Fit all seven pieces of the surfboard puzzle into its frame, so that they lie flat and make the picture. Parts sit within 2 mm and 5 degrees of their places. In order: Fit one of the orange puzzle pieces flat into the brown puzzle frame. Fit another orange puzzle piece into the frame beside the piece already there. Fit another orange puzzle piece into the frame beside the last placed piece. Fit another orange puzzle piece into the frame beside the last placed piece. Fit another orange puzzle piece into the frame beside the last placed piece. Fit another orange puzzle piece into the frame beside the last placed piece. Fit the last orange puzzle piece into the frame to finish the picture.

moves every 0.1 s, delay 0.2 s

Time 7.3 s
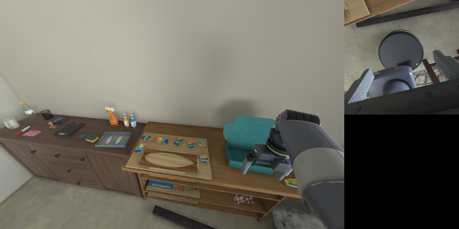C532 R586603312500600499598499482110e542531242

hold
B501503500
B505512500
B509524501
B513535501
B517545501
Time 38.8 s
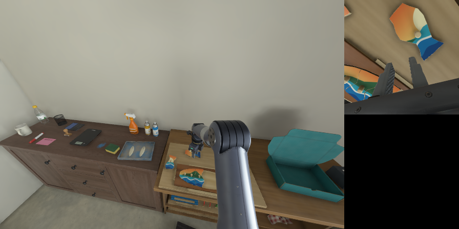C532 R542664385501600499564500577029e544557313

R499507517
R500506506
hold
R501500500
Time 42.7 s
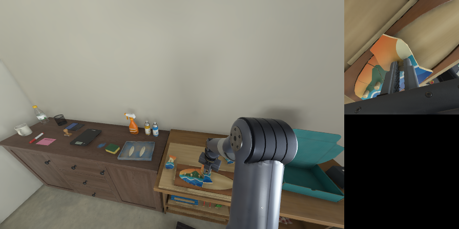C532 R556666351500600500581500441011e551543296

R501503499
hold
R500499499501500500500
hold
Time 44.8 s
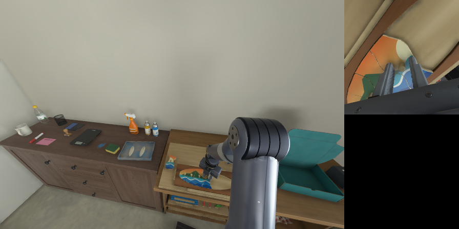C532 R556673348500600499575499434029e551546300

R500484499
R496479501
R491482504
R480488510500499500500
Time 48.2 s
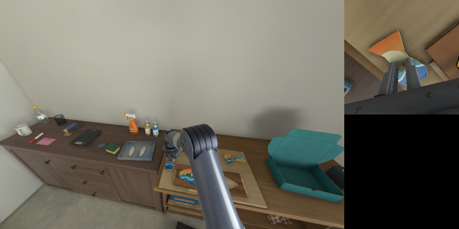C532 R501674377501600499582499443011e523563315

hold
hold
R500487499
R501477498
R507476495
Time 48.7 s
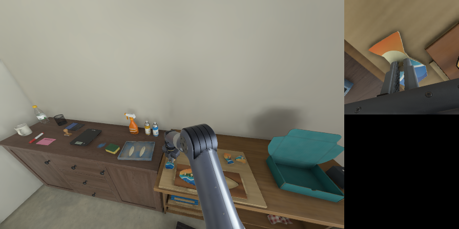C532 R501674377501600499582499443011e523563315

R516481492500499500500
R529488486
R541493481500499500500
R548497477
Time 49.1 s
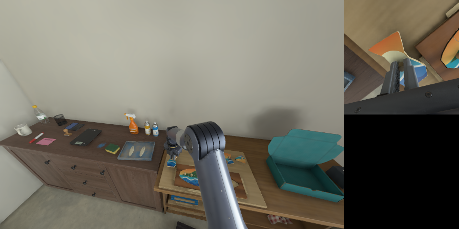C532 R505665375501600500583499444011e526558311

R551498475500499500500
R552499474500498500500
R553499474
R553499475500499499500
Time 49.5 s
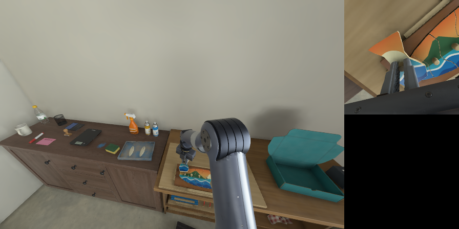C532 R526663366500600500584500445011e536550304

R551499475500499499500
R551500475500498499500
R550501476
R544504479499499500500
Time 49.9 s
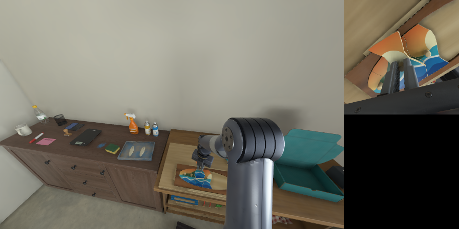C532 R549664355500600500585500447011e546544298

R536507482
R524511488500499499500
R512513494
R504509498
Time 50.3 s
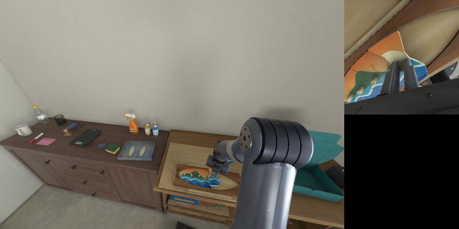C532 R567667346500600499586500449011e556543294

hold
hold
hold
hold
R500501499
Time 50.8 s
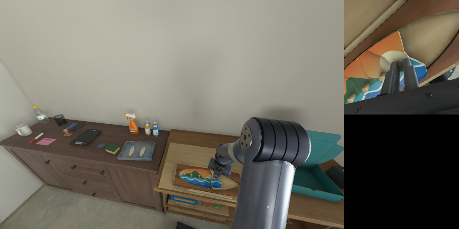C532 R568669346501600499586499449011e557544296

R500503499500501500500
R501504499
R500505500
R500506500
R500506499
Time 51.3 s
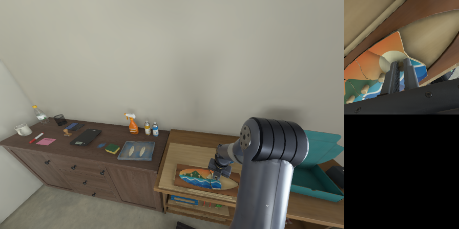C532 R568671346501600499586499448011e557545297

R500504499
hold
hold
R500500499500500500518
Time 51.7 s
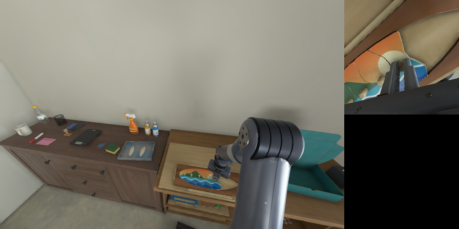C532 R568673346501600499586499448011e557546298

hold
hold
hold
hold
hold
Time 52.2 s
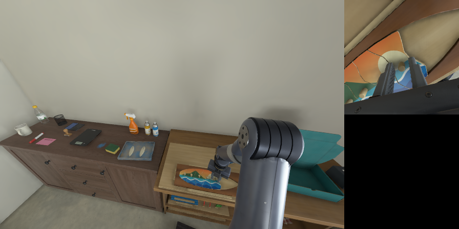C532 R568673346501600499586499448029e557546298

R500494500
R500484500
R503479502
R508481508500499500500
R518487519
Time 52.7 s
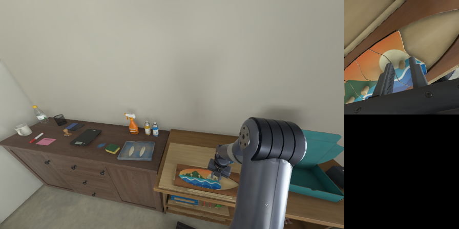C532 R568669346501600499586499448029e557543295

R529493530500498501500
R537498539500497501500
R541500544500496500500
R543500546501496499500
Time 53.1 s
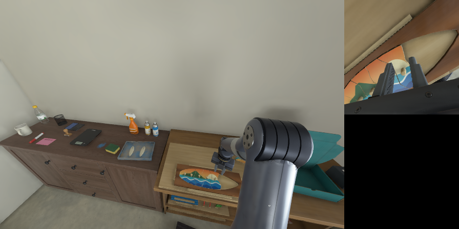C532 R575664354500600499587499450029e560545298

R543500546501497499500
R539501541501497500500
R534503535501497500500
R524505525
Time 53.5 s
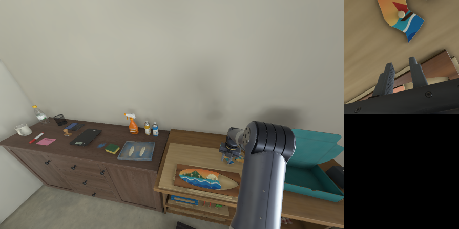C532 R595664376500600499589499455029e571561312

R513507514500499499500
R506506506
hold
R500499500501500500500
